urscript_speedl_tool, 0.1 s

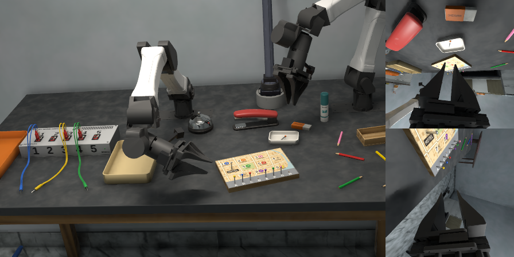R -49 787 1271, 85 42 -31, 47 -87 12, 32. L 221 763 1557, -37 83 -42, 74 -1 -67, 20. Camera 1675, -5 47 88, 99 11 0

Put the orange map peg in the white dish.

speedl(in_tool([0.000, 0.000, 0.000, 0.00, 0.00, 0.00]), a=5) # right
rq_move(146) # right
speedl(in_tool([0.017, 0.009, -0.046, -0.02, 0.15, 0.01]), a=5) # left
rq_move(188) # left
